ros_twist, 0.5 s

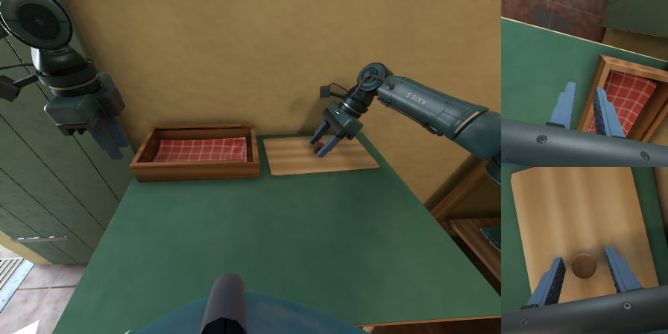R 569 -246 25, -1 46 -89, 100 0 -1, 52. L 452 220 142, 9 -1 -100, 100 -1 9, 25. Base. Head -5 42. Camera 112 -8 379, 74 -7 -67, -9 -100 0

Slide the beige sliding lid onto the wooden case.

right_twist: {linear: {x: 0.000, y: 0.000, z: 0.000}, angular: {x: 0.00, y: 0.00, z: 0.00}}
right_gripper: {position: 0.010}
left_twist: {linear: {x: 0.000, y: 0.000, z: 0.000}, angular: {x: 0.00, y: 0.00, z: 0.00}}
left_gripper: {position: 0.025}
cmd_vel: {linear: {x: 0.000, y: 0.000}, angular: {z: 0.000}}
head: {pan: 0.00, tilt: 0.00}
